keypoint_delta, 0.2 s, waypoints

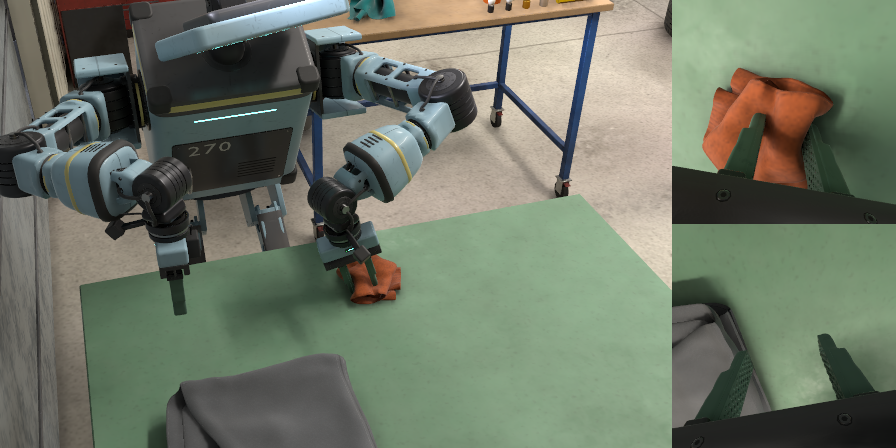R -264 927 1075, 2 100 -9, -24 9 97, 61. L 49 1067 1276, 28 96 4, -95 28 -16, 34. Base. Camera 1091, 0 59 81, 100 0 0

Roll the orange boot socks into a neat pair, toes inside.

R500500500 L497503500520497503505496501 B500500500
